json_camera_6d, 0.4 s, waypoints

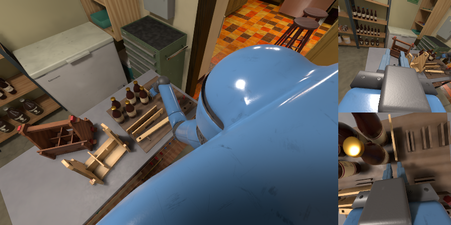R -114 -132 997, -36 18 91, 69 -61 39, 17. L -452 396 262, -53 -64 56, 84 -48 25, 26. Base. Camera 878, 0 -54 -84
{"right": {"position": [-0.114, -0.132, 0.997], "rotation": [-0.629, -0.771, -0.102, 0.687, -0.612, 0.390], "gripper": 0.017}, "left": {"position": [-0.452, 0.396, 0.262], "rotation": [-0.109, -0.601, -0.792, 0.843, -0.478, 0.246], "gripper": 0.026}, "base": [0.000, 0.000, 0.000]}

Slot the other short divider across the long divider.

{"right": {"position": [-0.122, -0.145, 1.009], "rotation": [-0.629, -0.771, -0.103, 0.689, -0.613, 0.387], "gripper": 0.017}, "left": {"position": [-0.452, 0.396, 0.261], "rotation": [-0.110, -0.601, -0.792, 0.843, -0.478, 0.246], "gripper": 0.026}, "base": [0.000, 0.000, 0.000]}
